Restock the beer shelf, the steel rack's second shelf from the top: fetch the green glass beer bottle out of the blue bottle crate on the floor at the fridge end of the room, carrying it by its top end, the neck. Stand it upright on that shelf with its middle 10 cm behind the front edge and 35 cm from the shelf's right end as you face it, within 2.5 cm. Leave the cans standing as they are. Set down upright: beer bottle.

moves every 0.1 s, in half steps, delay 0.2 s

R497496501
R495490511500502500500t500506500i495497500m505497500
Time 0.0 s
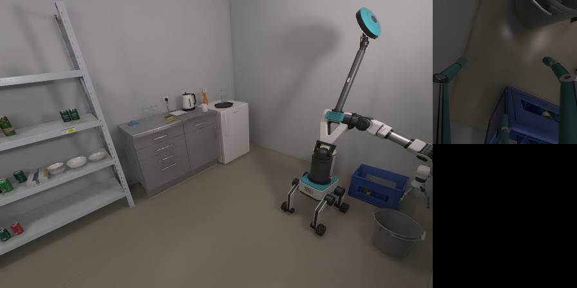C525 R876810564500600500443500582175t500404700i583548700m417548700e824672528

R493482529500504500500t500512500i490494500m510494500
R488476550500508500500t500512500i490494500m510494500
R487474566500510500500t500511500i491495500m509495500
R483476578500512500500t500511500i490495500m510495500
R480478586500512500500t500511500i491495500m509495500
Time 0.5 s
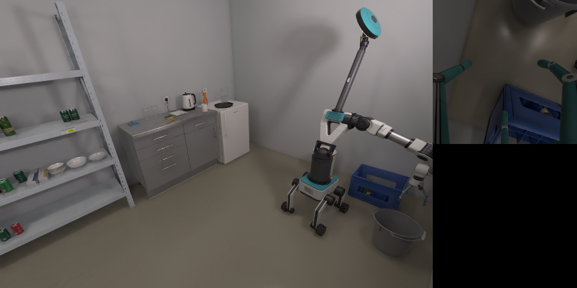C525 R874808569500600500446500584153t500417700i572541700m428541700e824672528

R479480592500512500500t500511500i491495500m509495500
R478482594500512500500t500511500i491494500m509494500
R478484594500512500500t500511500i491494500m509494500
R479484595498512499500t500511500i490494500m510494500
R478486594498512499500t500511500i490495500m510495500
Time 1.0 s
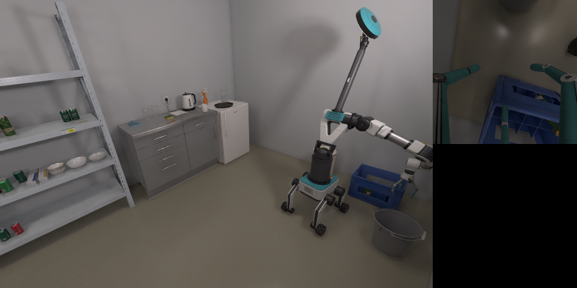C525 R871804586500600500453500588117t500436700i557533700m443533700e825676530

R478486594500512500500t500511500i490495500m510495500
R478488594500514500500t500512500i490494500m510494500
R479488595500514500500t500512500i490494500m510494500
R478490596500514500500t500512500i490494500m510494500
R479490595500512500500t500511500i489494500m511494500
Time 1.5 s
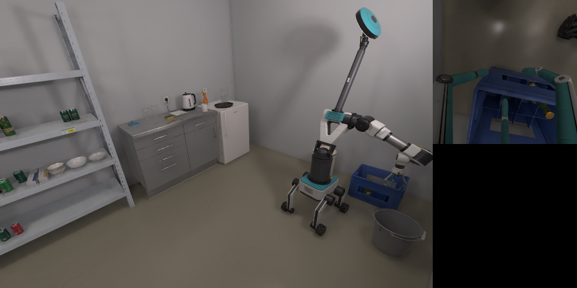C525 R866802605500600500461500592080t500455700i541524700m459524700e826685536

R479490595500512500500t500506500i495497500m505497500
R479492595500512500500t500503500i495497500m505497500
R478494596500512500500t500505499i495497499m505497499
R476496595500512500500t500512497i486492496m514492496
R478496594499512497500t500502499i496498499m504498499
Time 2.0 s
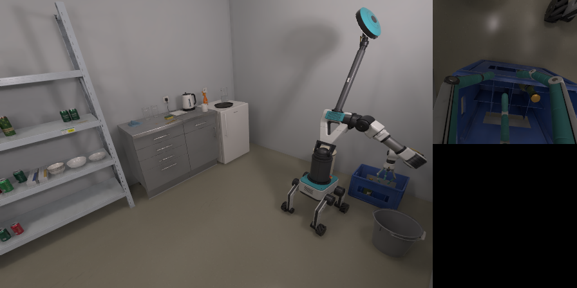C525 R862801624499600500469500595053t500468700i529517700m471517700e827697545

R479498592499512497500t500495501i503502501m496502501
R479500587501512498500i507504502m493504502
R481502581500512500500
R484504574500510500500
R485504565500508500500
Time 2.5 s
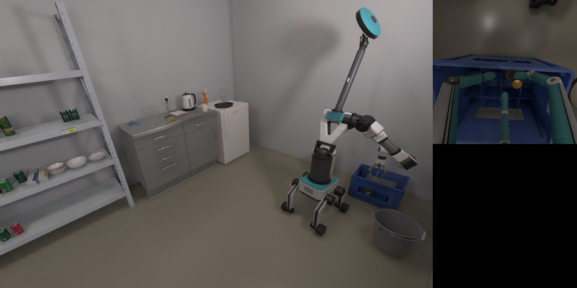C525 R858801642500600500477500597049t500469699i526515699m473515699e828708558

R489504548500506500500
hold
hold
hold
R497498501
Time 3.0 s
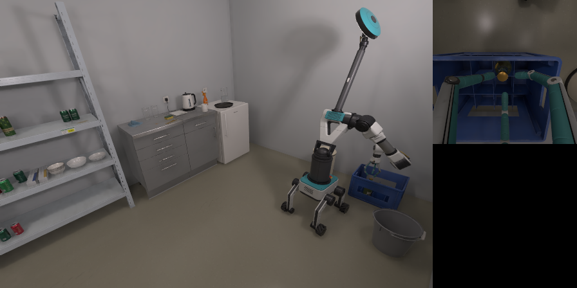C525 R856802653500600500482500598049t500469699i527516699m473516699e828714568

hold
hold
hold
R498496499
hold
R498494499
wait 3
R505524496
R510550492
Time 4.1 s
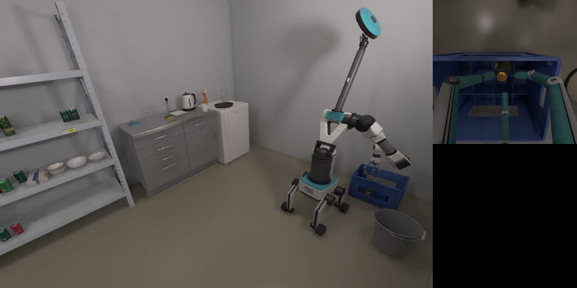C525 R856802653500600500482500598049t500469699i527516699m473516699e828714568

R510574492
R506578495
R501572498
R499562497
R498540499
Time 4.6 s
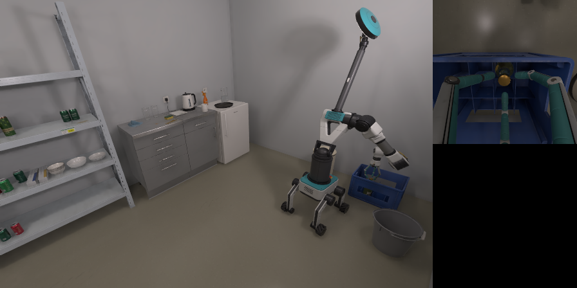C525 R857812652499600500482500598049t500469699i527516699m473516699e826716570

hold
hold
hold
hold
Rt500503500i498499500m502499500
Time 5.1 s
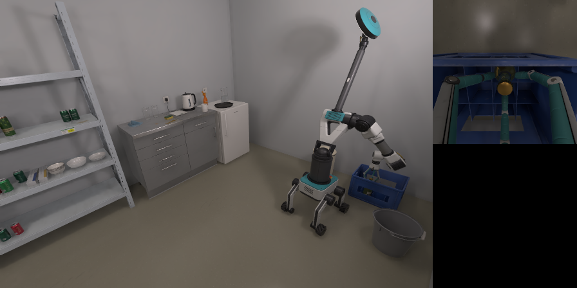C525 R858820652500600500482500598049t500469699i527516699m473516699e824719573

Rt500505500i496498500m504498500
Rt500505500i496498500
Rt500505500i496498500m504498500
Rt500505500i496498500m504498500
Rt500505500i496498500m504498500
Rt500505500i497498500m504498500
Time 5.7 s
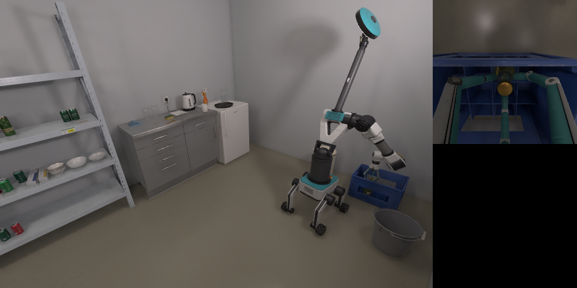C525 R857820652500600500482500598039t500475699i523513699m477513699e824719572

Rt500505500i497498500m503498500
Rt500505500i497498500m503498500
Rt500499500i497498500m504498500
R499498502t500499500i497498500m499500500
Ri501500500m499500500
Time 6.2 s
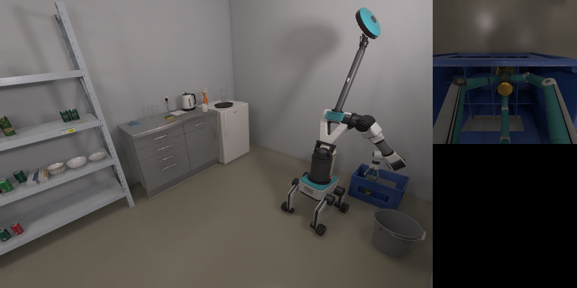C525 R858820652500600500482500598026t500482700i517510699m482511699e824719572

Rt500512497i489493496m513492496
Rt500520493i478488491m523486491
R499496502t500518494i480489492m521488492
R499486502t500519493i477487490m524486490
R499474502m525486490
R500454500t500519493i475487490m526485489
R500430500t500522492i472485488m529483487
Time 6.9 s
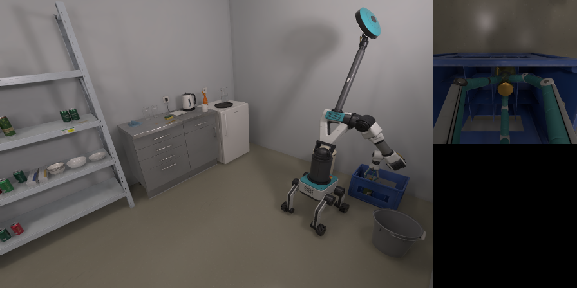C525 R857820652500600500482500598022t500484699i515508699m483510699e824719573

R500402500t500524490i468484485m532481484
R499374502t500525490i467483484m534480483e530464474
R499356502e536458476
R500350500e536458479
R500350500e535460485
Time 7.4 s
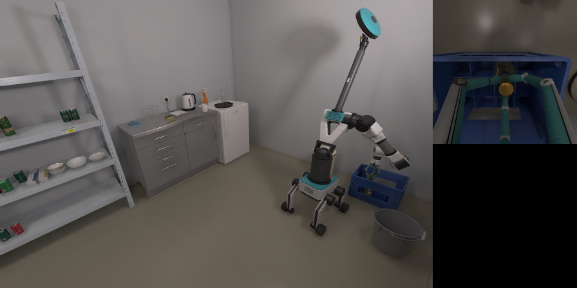C525 R858805652500600500482500598021t500485698i515508699m484510699e827715569

R498350499e534460489
R499348502e535460495
R497350501i466484484e537462499
R499354502e537464506
R498358499e536466508
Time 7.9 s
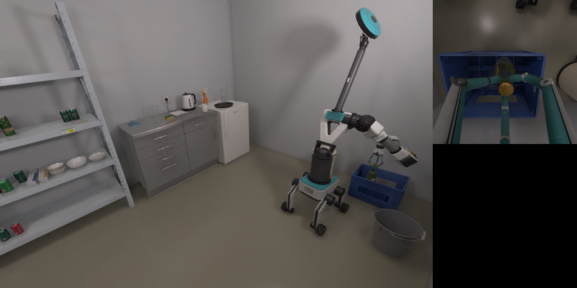C525 R858776652500600500482500598021t500485698i515508699m484510699e834707565

R498368499e534468511
R497384501e530472513
R497420501e521482512
Re512490508
Rm535480482
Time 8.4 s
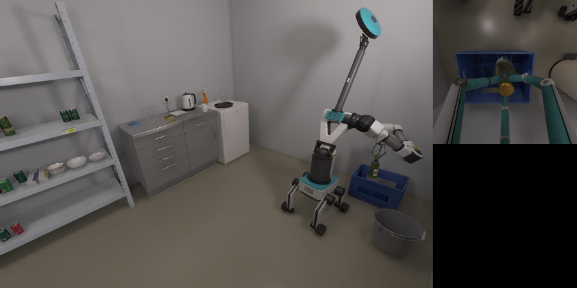C525 R858752652500600501482499598021t500485698i515508699m484510699e840700566

hold
hold
Rt500523491i465485483
R499486502
R499478502e500486500
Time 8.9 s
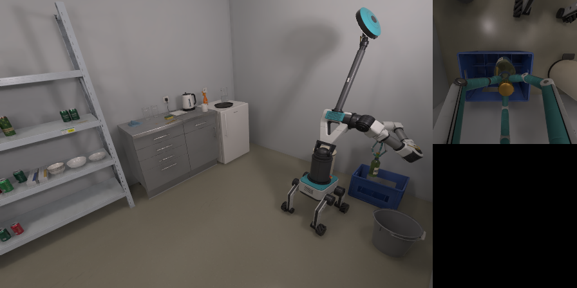C525 R858748652500600500482500598021t500486698i515508699m484510699e842699567

R499468502501500498500e497476501
R498458499e494464498
R497448501e491454499
R499442502m536481482e488446499
R499432502501500498500e487438501
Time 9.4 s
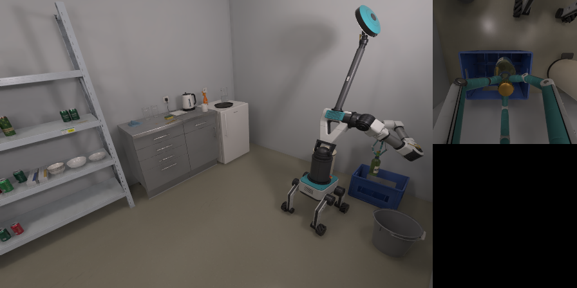C525 R858744652500600500482500598021t500485698i514509699m483510699e841696567

R497424501e489434502
R497424501e489434502
R497426501e489434502
R497432501e487434501
R498434499e487434501
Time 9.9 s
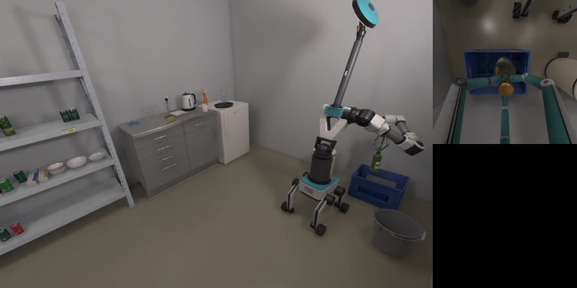C525 R858731652501600501482499598021t500486698i514509699m484510699e839684567

R498436499e487436501
R497438501e487438501
R497438501e487438501
R497438501t500522492m537481482e487438501
R497436501e487436501
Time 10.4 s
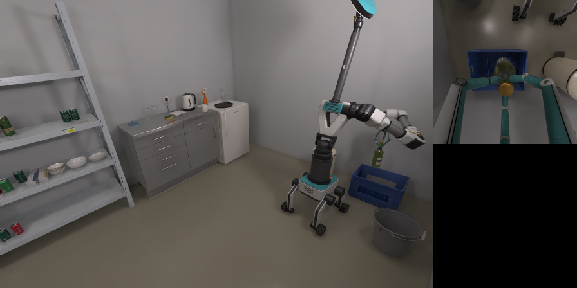C525 R858719652501600501482499598021t500486698i514509699m484510699e837671567

R497436501e487436501
R497434501e488434499
R498436499e488434499
R497438501e488436499
R497440501i464486483m537481482e487438501
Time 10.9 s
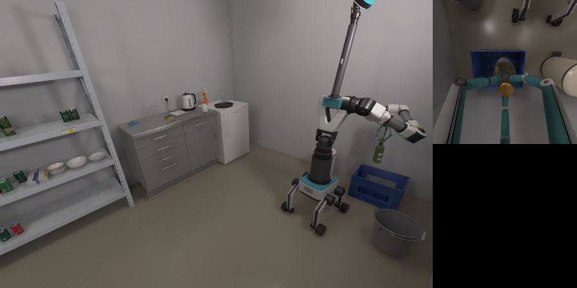C525 R858708652501600501482499598021t500486698i515509699m484510699e834659568

R497436501e489436502
R497436501e490434500
R497434501e492434502
R496436499e492436502
R496440499e492438502
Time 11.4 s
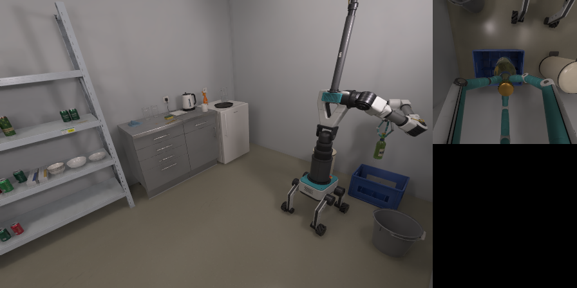C525 R858697652501600501482499598021t500486698i514509699m484511699e832646568

R496438499e493438500
R497440501e493438500
R497438501e493438503
R497438501e493438503
R497438501500500500500m537482482e494438501
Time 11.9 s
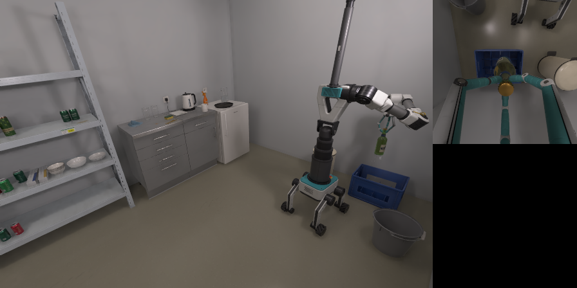C525 R858687652501600501482499598021t500486698i514509699m484511699e830634568

R497440501e496438502
R497438501e496438502
R496438499e496438502
R496438499e497438501
R496440499e497440501
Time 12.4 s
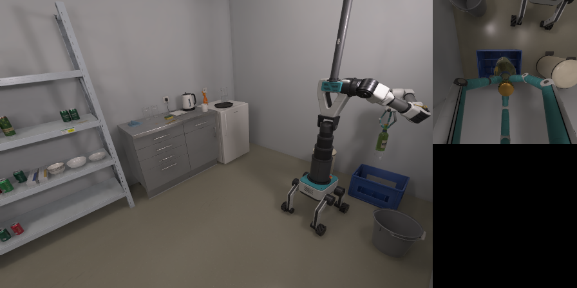C525 R858676652500600501482499598021t500486698i514509699m484511699e829622569

R497442501e497440501
R497440501500500500500e497440501
R497442501t500521493i463486483e497440501
R496448499e497442501
R496458499e498450499
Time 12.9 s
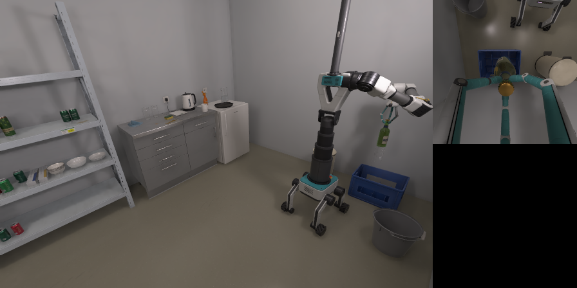C525 R858665652500600501482500598021t500486698i514509699m484511699e828610569

R496468499e498464499
R497476501e500478500
Re502488501
hold
R497488501500500500500
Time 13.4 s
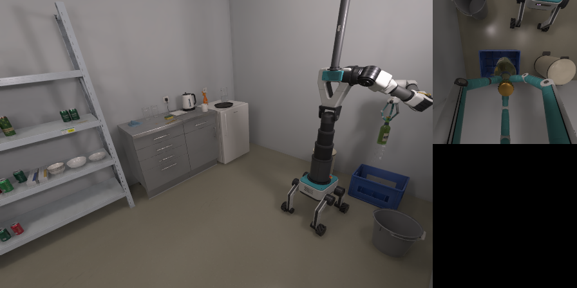C525 R858660652500600500482500598021t500486699i514509699m484511699e827601568

Rt500520493i463486482m538482481
hold
hold
R505472506503510499500
R514452515508518498500
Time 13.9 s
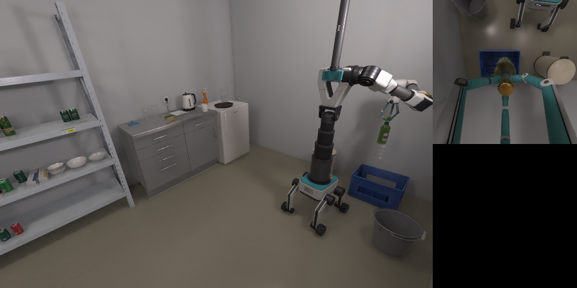C525 R858659652500600500482500598021t500486699i514509699m484511699e827601569

R526428525514528497500
R533412530517536497500
R535400534519540496500
R534392532521544497500
R531388533522544496500
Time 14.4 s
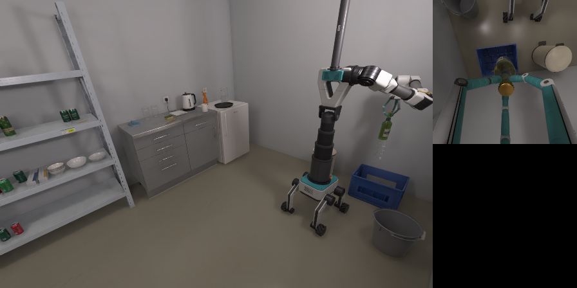C525 R862651655501600506495494600021t500486699i514509699m484511699e828599570

R529386532522544496500
R526386530522544496500
R524384528522544496500e506492526
R521384526522544496500e491532564
R516390523522542496500e476560595
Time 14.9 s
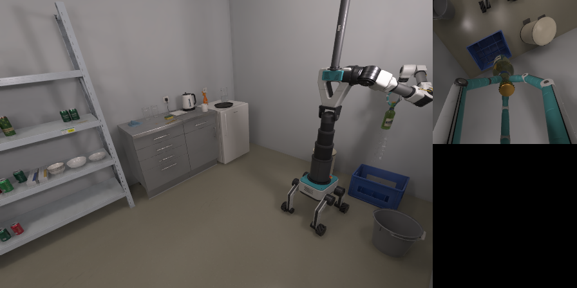C525 R869631663507598519524480595021t500486699i514509699m484511699e831594573

R510420514516530498500e474556584
R504452505508518498500
hold
hold
hold
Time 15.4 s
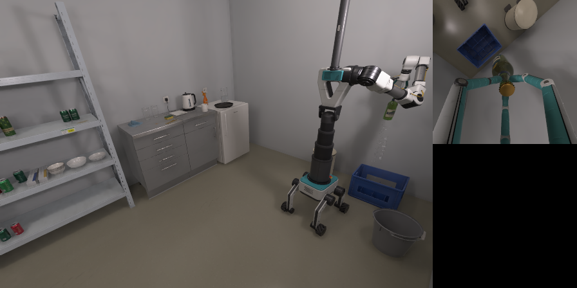C525 R874613667514595529546468583021t500486699i514509699m484511699e828601587

hold
Rt500519494i462486482
hold
R494482501501496496500
R495464504500490490500e512480493
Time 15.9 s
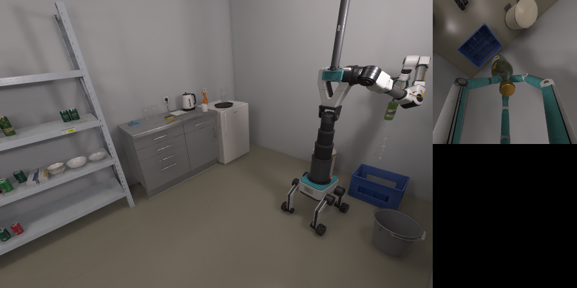C525 R874613667515595528547468582021t500486699i514510699m484511699e828601588

R493440507495480482500e521460490
R492420509494472477500e529442489
R490410510492468473500e532432488
R489404509490464472500e532428488
R488402507491464470500e529426489
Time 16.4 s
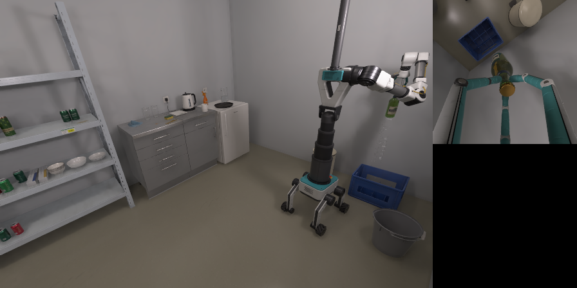C525 R874605668520594527535467588021t500486699i514510699m484511699e831596587

R487400505491462470500t500518494m539482480e527426489
R485400504490464469500e523428487
R484402506490462469500e522420481
R482402505490462469500i463487483e521412473
R481402504490462469500e519404462
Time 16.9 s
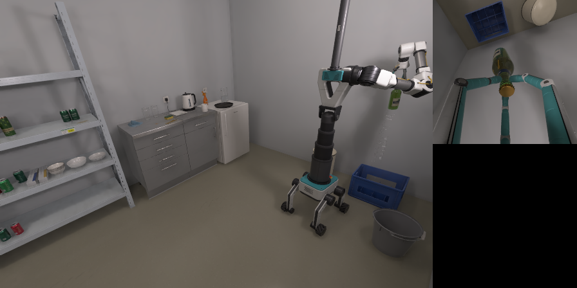C525 R873586670532591527505470595021t500486699i514510699m484511700e837582586

R480402501491464470500e514400454
R480402501491464470500e509398458
R479402498491464470500e504400452
R477402499490462469500i464487483m540483479e499400456
R475404498490462469500e494406455
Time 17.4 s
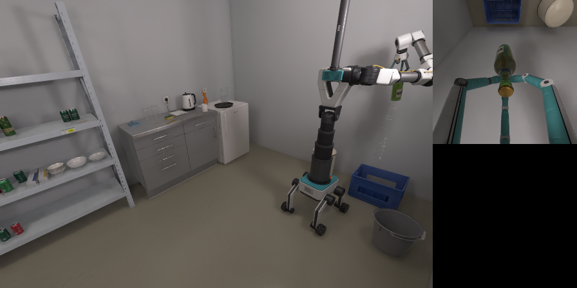C525 R871570670542586529478479595021t500486699i514510699m483510700e840563580

R476408496491464470500e492422458
R476416496492468473500e489430459
R479428495494472477500i465486485m541484479e489444466
R482444498495478482500e491460474
R487462498
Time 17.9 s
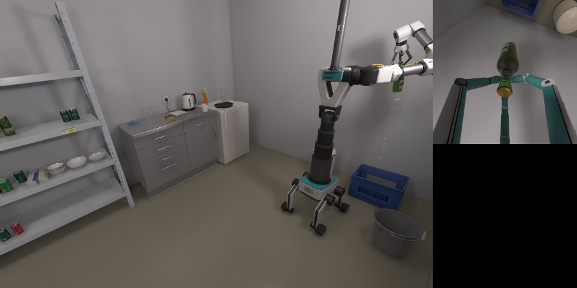C525 R868552670550580534452493587021t500486699i514510697m483510700e840544573

R491480499500494493500i466486485m542485478
hold
hold
hold
hold
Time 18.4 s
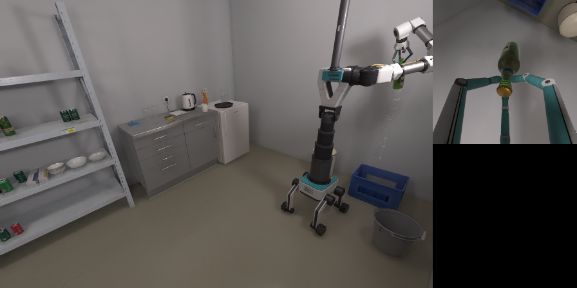C525 R867546670552577537443499582021t500486699i514510697m483511700e839539571

hold
R492490502
Rt500517494i465487486
hold
hold
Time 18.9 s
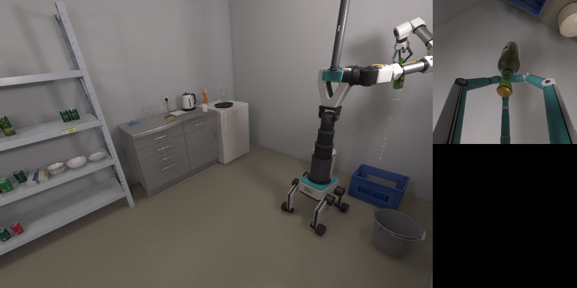C525 R867546670552577537443499582021t500486699i515510697m484511700e839539571

R493492500
hold
hold
E503500
E512499
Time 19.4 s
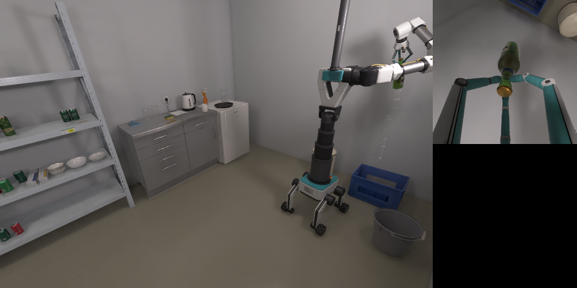C525 R867545670552577537443499582021t500486699i515510697m484511700e839539571

E528499
Ri465488487m541483478 E548498
R493492500501500496500 E569497
E589495
E608494
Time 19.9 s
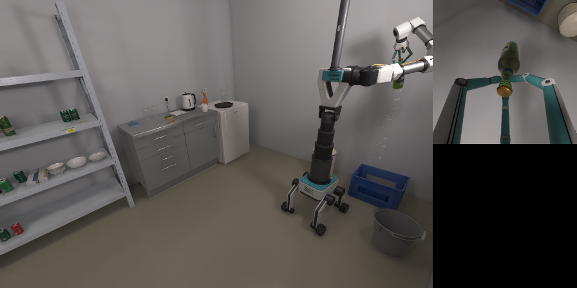C525 R867545670552577537443499582021t500486699i515510697m484511700e839539571

R494492500 E626493
E642493
E657492
E669492
E679491
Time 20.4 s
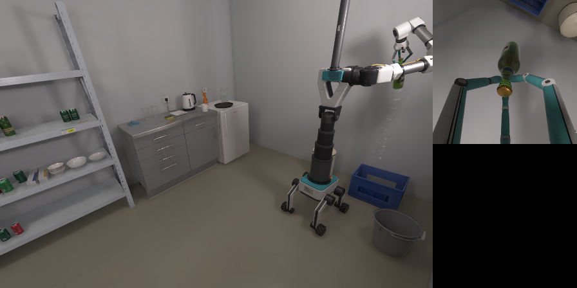C525 R867545670553577537443500582021t500486699i515510697m484511700e839539571

E687491
E693490
E696490
Ri465489487m541482477 E696490
E694490
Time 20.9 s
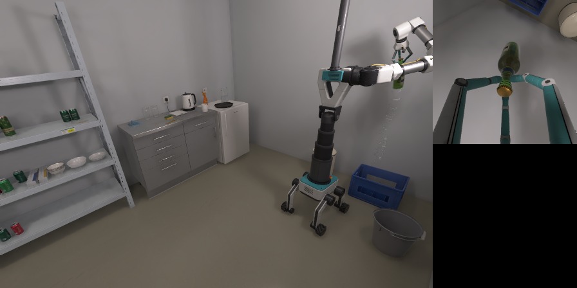C525 R867545670553577537443500582021t500486699i515510697m484511700e839539571

E689491
E682491
E672492
E660492
E646493
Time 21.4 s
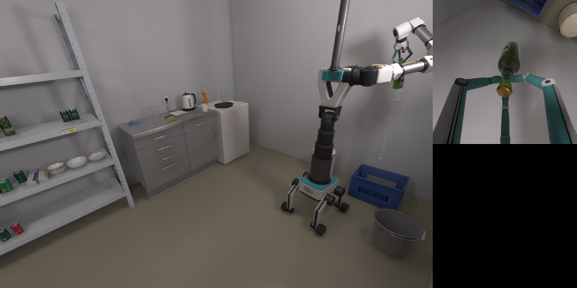C525 R867545670553577537443500582021t500486699i515510697m484511700e839539571

E630493
E613494
Ri466489488 E594495
E574496
E553498
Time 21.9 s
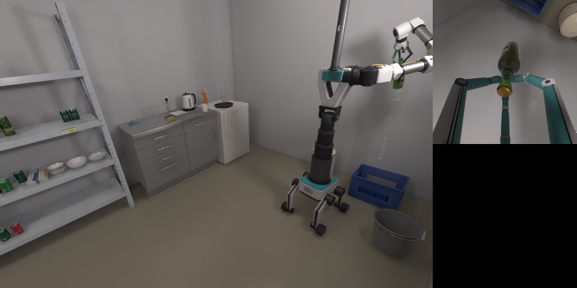C525 R867545670553577537443500582021t500486699i515510697m484511700e839539571

E532499
hold
hold
hold
hold
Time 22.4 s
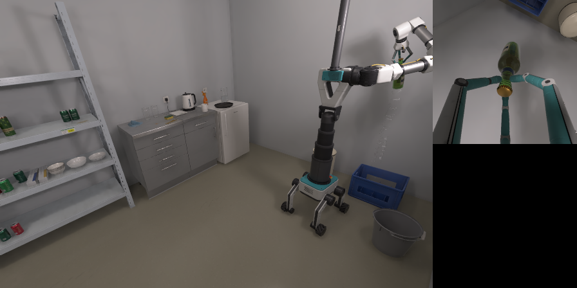C525 R867545670553577537443500582021t500486699i515510697m484511700e839539571

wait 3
B499502503
B497507509
B495513516
Ri466490488m540481477 B493518522
B491523529
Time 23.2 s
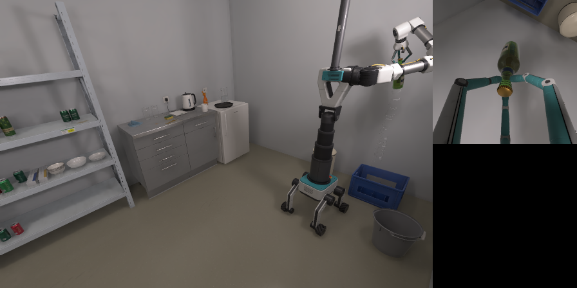C525 R866546672552577537442499582022t500486699i515510698m484511700e838539573

B488528536
B486533543
B484537549
B482542555
B480546560
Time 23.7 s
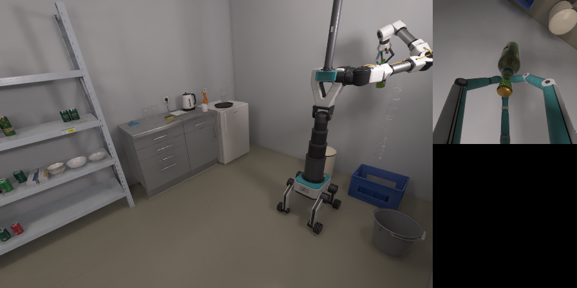C525 R847545697548577543433500575022t500486699i515510698m483511700e831538596

B478549565
B476553570
B474556574
B473559577
B471561581
